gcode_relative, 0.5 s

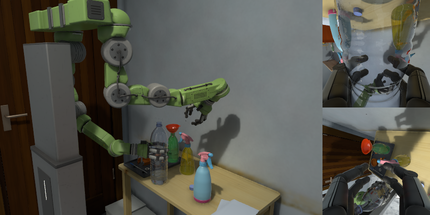R 525 -236 331, 8 69 -72, 20 -72 -67, 32, tips 18 -24 147, 18 24 147, -18 24 146, -18 -24 147. L 365 -197 178, 74 -66 -9, 67 75 3, 43, tips 19 33 146, 18 -27 146, -18 -26 144, -18 26 145. Base. Camera -505 -1035 681, 69 69 -22, 71 -71 -1

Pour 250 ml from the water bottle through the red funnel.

T1 G91 G1 X43.4 Y78.8 Z-28.3 A-1.9 B5.1 C1.7 S32.5
T2 G91 G1 X0.1 Y0.5 Z-1.9 A-0.6 B0.0 C0.0 S49.1
T2 M100 (thumb) 0.0 16.6 1.5
T2 M100 (index) 0.0 -21.7 5.7
T2 M100 (middle) 0.0 -13.8 2.3
T2 M100 (ring) 0.0 12.0 1.8
